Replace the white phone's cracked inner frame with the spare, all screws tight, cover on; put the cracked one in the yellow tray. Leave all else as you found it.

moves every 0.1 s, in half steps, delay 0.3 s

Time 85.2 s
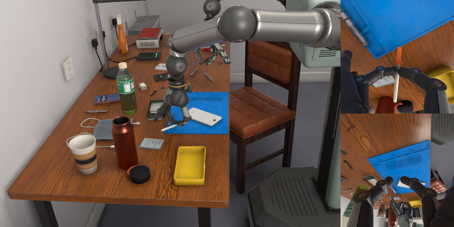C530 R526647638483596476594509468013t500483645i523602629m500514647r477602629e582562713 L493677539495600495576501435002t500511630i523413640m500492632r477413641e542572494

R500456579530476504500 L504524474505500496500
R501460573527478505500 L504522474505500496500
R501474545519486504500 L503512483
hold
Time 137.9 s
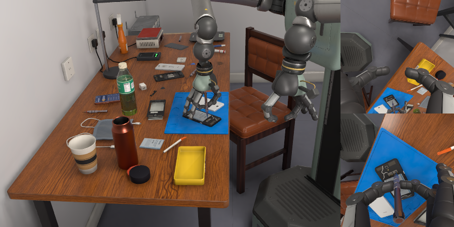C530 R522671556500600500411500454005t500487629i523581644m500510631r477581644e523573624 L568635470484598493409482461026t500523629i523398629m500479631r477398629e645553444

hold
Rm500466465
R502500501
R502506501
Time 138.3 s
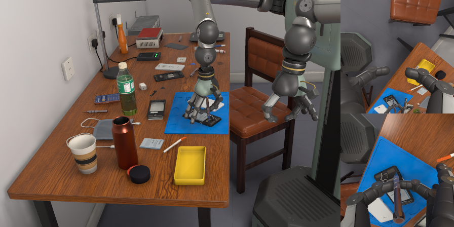C530 R523672555500600500411500455005t500487629i523581644m500510631r477581644e523573623 L568635470484598493409482461026t500523629i523398629m500479631r477398629e645553444

R502514504
hold
hold
hold
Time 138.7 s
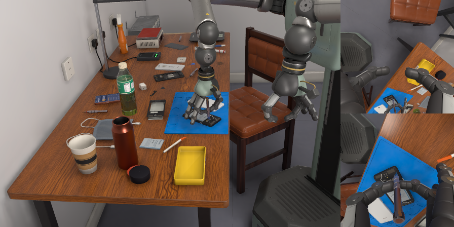C530 R523673554500600500411500455005t500487629i523581644m500510631r477581644e523574623 L568635470484598493409482461026t500523629i523398629m500479631r477398629e645553444

R501496503
hold
R502500501
R503504502
R501504503
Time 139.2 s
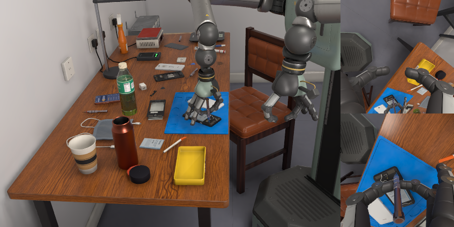C530 R523673555500600500411500455005t500487629i523581644m500510631r477581644e523574623 L568635470484598493409483461026t500523629i523398629m500479631r477398629e645553444

R501502503499492502500
R502502501500450500500e503488490
R503502499500406500500
R503502499500386500500t500520486e506476485
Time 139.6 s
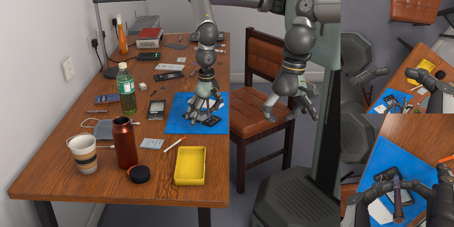C530 R523674555500600500411500455005t500487629i523581644m500510631r477581644e523574623 L568635470484598493409482461026t500523629i523398629m500479631r477398629e645553444

R503502499500382500500
R502502501500378500500e508476486
R503502502498380499500
R503502502498380499500e510474487
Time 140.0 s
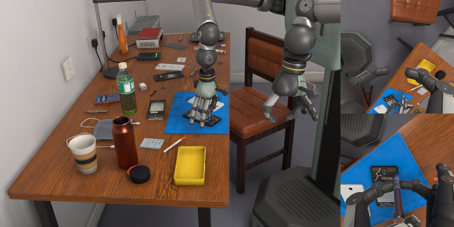C530 R523674554500600500459500409005t500487629i523581644m500510631r477581644e524569620 L568635470484598493409482461026t500523629i523398629m500479631r477398629e645553444

R503502502500380500500
R505502503500380500500
R505502503500382500500e512474484
R502502504500382500500
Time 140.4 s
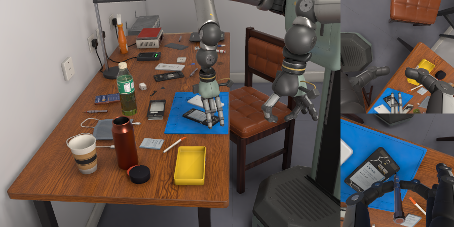C530 R524674554500600500556500417005t500487629i523581644m500510631r477581644e526563618 L568635470484598493409482461026t500523629i523398629m500479631r477398629e645553444

R504502505498380499500
R504502505498380499500
R501502505500380500500e505490491
R501502505500382500500
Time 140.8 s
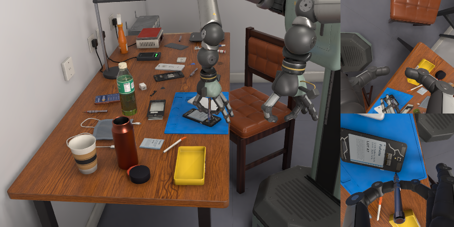C530 R524674554499600500598501480005t500487629i523581644m500510631r477581644e529558616 L568635470484598493409482461026t500523629i523398629m500479631r477398629e645553444

R501502505500384500500e500502500
R501502505500384500500
R499502506501386498500e500498500
R499502506501388498500
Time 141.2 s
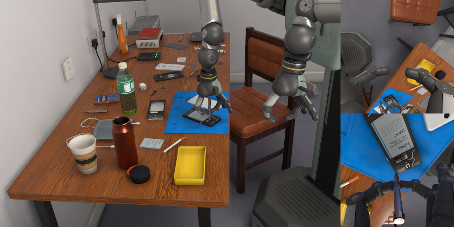C530 R524674555499600500578501563005t500487629i523581644m500510631r477581644e530555615 L568635470484598493409482461026t500523629i523398629m500479631r477398629e645553444

R500502504498386499500e498504499
R500502504498386499500e497506501
R498502503500388500500e499504497
R498502503500386500500e501502494
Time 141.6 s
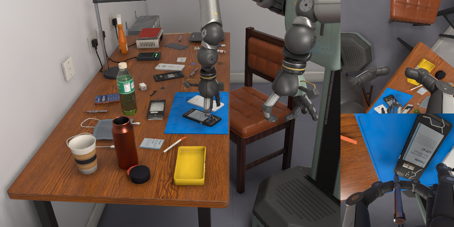C530 R524674555500600500504500600005t500487629i523581644m500510631r477581644e530554614 L568635470484598493409482461026t500523629i523398629m500479631r477398629e645553444

R499502502500386500500e497508498
R499502502500384500500
R497502501500382500500
R499502502500406500500
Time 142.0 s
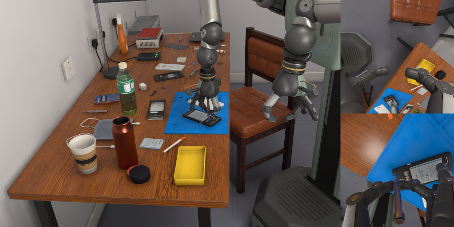C530 R523674555499600500421500562005t500487629i523581644m500510631r477581644e530554615 L568635470484598493409482461026t500523629i523398629m500479631r477398629e645553444

R501502503500454500500
R501502503
hold
hold
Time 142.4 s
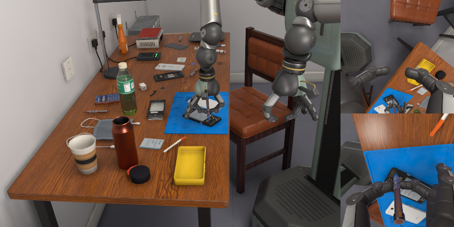C530 R523674555499600500400499503005t500487629i523581644m500510631r477581644e532551612 L568635470484598493409482461026t500523629i523398629m500479631r477398629e645553444

R501494503
R501486503501508498500e495506509
R502486501500550500500e480530525
R503494502500594500500e467558536
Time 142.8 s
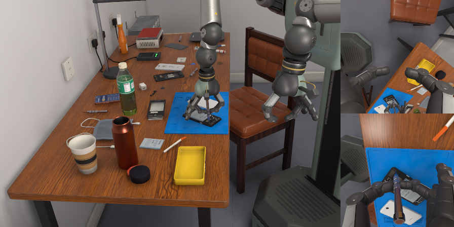C530 R523674555499600500400499502005t500487629i523581644m500510631r477581644e532551612 L568635470484598493409482461026t500523629i523398629m500479631r477398629e645553444

R504500505500614500500
R504500505500618500500
R503498502500616500500
R506498501502620501500
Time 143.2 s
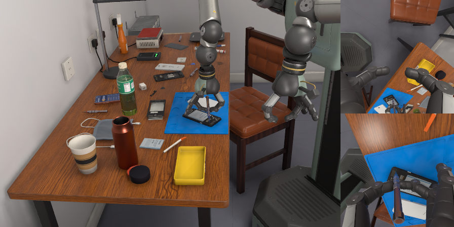C530 R523672555500600500418500557005t500487629i523581644m500510631r477581644e527560619 L568635470484598493409483461026t500523629i523398629m500479631r477398629e645553444

R504498500502620501500
R504500500500618500500
R504500500500618500500e496516500
R503498499499618502500m500467464
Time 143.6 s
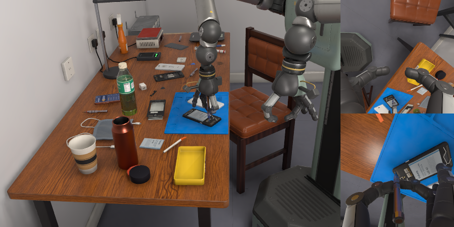C530 R524672555500600500493500600005t500487629i523581644m500510631r477581644e525566622 L568635470484598493409482461026t500523629i523398629m500479631r477398629e645553444

R501498498501618503500e497514498
R503500499500616500500
R501498498500620500500
R501498498500620500500e500506493
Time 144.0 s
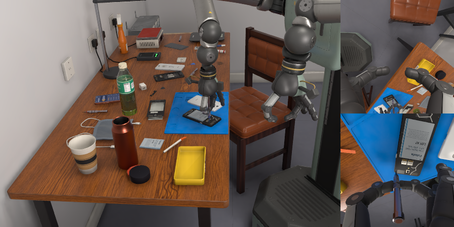C530 R524672555500600500565501576005t500487629i523581644m500510631r477581644e524570622 L568635470484598493409482461026t500523629i523398629m500479631r477398629e645553444

R501498498500618500500e501494494
R501498498500618500500e499504497
R498500499500618500500e498508499
R497500501500620500500e501496494
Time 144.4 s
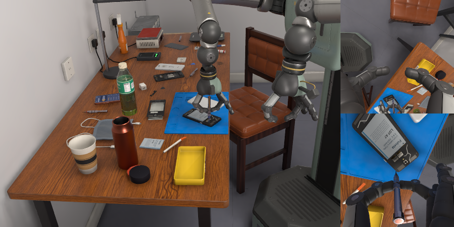C530 R524672554500600500599500486005t500487629i523581644m500510631r477581644e523572622 L568635470484598493409482461026t500523629i523398629m500479631r477398629e645553444

R496498502500620500500
R499498502500618500500e500498500
R498500503500618500500e502494497
R498496503500618500500e501500498
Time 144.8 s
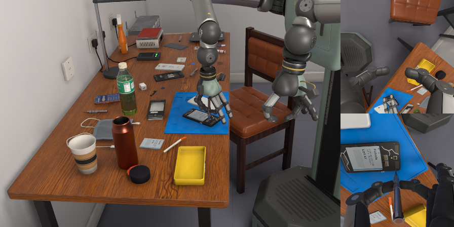C530 R524672554500600500551500414005t500487629i523581644m500510631r477581644e523572622 L568635470484598493409482461026t500523629i523398629m500479631r477398629e645553444

R498498503500618500500e500500500
R500498504500618500500
R500498504500618500500e496518502
R500500507500610500500
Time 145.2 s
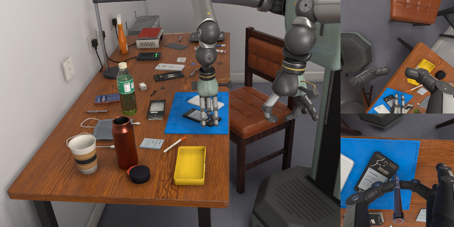C530 R523672554500600500477500403005t500487629i523581644m500510631r477581644e523572622 L568635470484598493409483461026t500523629i523398629m500479631r477398629e645553444

R501498505502570501500
R502498501500524500500
R502498501499504502500
hold
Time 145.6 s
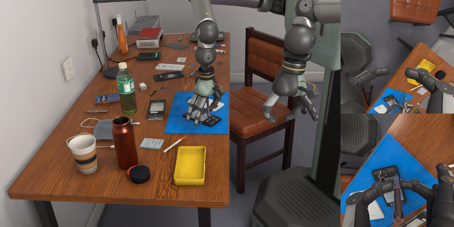C530 R523672555500600500413500451005t500487629i523581644m500510631r477581644e523575624 L568635470484598493409483461026t500523629i523398629m500479631r477398629e645553444

hold
R501508503
R501516503
hold
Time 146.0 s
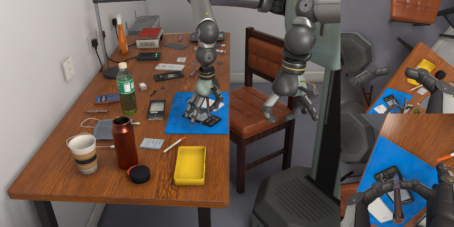C530 R523672555500600500411500455005t500487629i523581644m500510631r477581644e523575624 L568635470484598493409483461026t500523629i523398629m500479631r477398629e645553444

R502502501500492500500
R502502501500450500500e503488490
R503502499500406500500
R503502499500384500500
